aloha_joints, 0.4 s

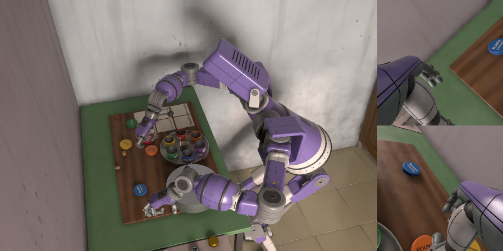R joints 112 47 -74 104 71 -65 23, 574 -111 84, -1 0 -100, 82 57 0, 25, tips 16 19 106, 16 75 108, 6 43 74, -10 40 66. L joints 129 71 -89 107 76 -62 30, 559 301 117, 0 0 -100, -99 17 0, 79, tips 15 1 125, 24 -93 126, 6 -94 126, -10 -40 66. Torso joints 327. Base. Camera 572 1262 1396, -10 -74 -67, -98 18 -5
[2.243, 1.244, -1.554, 1.867, 1.330, -1.089, 0.516, 0.82, 0.015, 0.001, 0.125, 0.024, -0.093, 0.126, 0.006, -0.094, 0.126, -0.010, -0.040, 0.066, 1.960, 0.821, -1.297, 1.818, 1.242, -1.132, 0.404, 0.26, 0.016, 0.019, 0.106, 0.016, 0.075, 0.108, 0.006, 0.043, 0.074, -0.010, 0.040, 0.066, 0.327, 0.000, 0.000, 0.000]

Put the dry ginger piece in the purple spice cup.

[2.243, 1.243, -1.554, 1.867, 1.331, -1.090, 0.516, 0.83, 0.015, 0.001, 0.125, 0.024, -0.093, 0.126, 0.006, -0.094, 0.126, -0.010, -0.040, 0.066, 1.950, 0.704, -1.304, 1.520, 1.099, -1.126, 0.525, 0.26, 0.016, 0.018, 0.106, 0.017, 0.075, 0.107, 0.007, 0.044, 0.073, -0.010, 0.040, 0.066, 0.327, 0.000, 0.000, 0.000]
